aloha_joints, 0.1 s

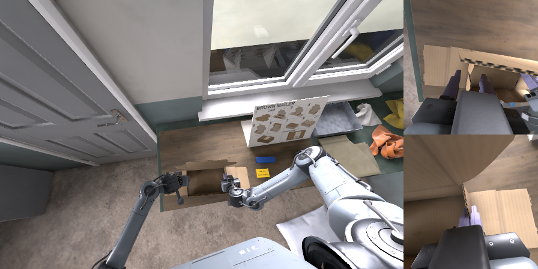R joints 35 34 -128 95 39 -64 95, 265 -184 32, 54 -7 -84, -15 -99 -1, 6. L joints -3 18 -35 99 -50 -65 75, 311 55 104, 11 -21 -97, -22 -96 18, 45. Torso joints 707. Base. Head -17 69. Camera 214 -16 964, 35 -10 -93, -29 -96 0
[-0.046, 0.322, -0.614, 1.734, -0.868, -1.137, 1.317, 0.48, 0.609, 0.597, -2.226, 1.651, 0.678, -1.109, 1.659, 0.07, 0.707, 0.000, 0.000, 0.000, -0.289, 1.201]

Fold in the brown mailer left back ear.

[0.014, 0.345, -0.796, 1.752, -0.686, -1.286, 1.310, 0.48, 0.587, 0.585, -2.209, 1.609, 0.645, -1.088, 1.679, 0.00, 0.705, 0.000, 0.000, 0.000, -0.289, 1.201]
